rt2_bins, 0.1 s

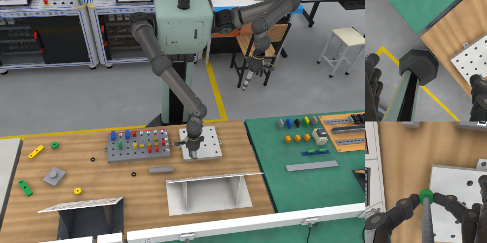R 663 -13 88, 0 0 -100, -98 -18 0, 15, tips 0 -17 144, 23 81 144, 0 16 146, -23 78 145. L 405 331 353, 0 0 -100, 72 -69 0, 126, tips 0 76 145, 23 -74 147, 0 -74 147, -23 -74 147. Base. Camera 1498 -222 1379, -63 11 -77, 13 99 4

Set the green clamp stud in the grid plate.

0 128 128 128 128 128 128 254 128 128 128 128 128 128 128 128 128 128 128 128 128 128 128 128 128 128 0 128 128 128 128 128 128 128 128 128 128 128 128 133 105 128
